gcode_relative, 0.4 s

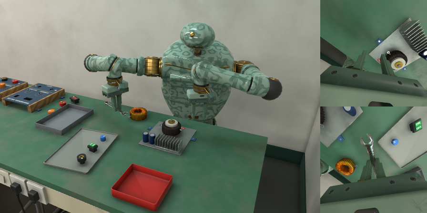R 498 -349 131, 0 0 -100, 77 -63 0, 13. L 488 25 118, -1 -1 -100, 29 -96 1, 40. Base. Camera 1553 11 694, -88 -13 -45, -15 99 0

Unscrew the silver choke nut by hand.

T1 G91 G1 X-0.1 Y-2.7 Z0.2 A0.0 B0.0 C0.0 S0.0
T2 G91 G1 X-3.8 Y-87.8 Z-4.2 A0.0 B-0.1 C-9.3 S27.1
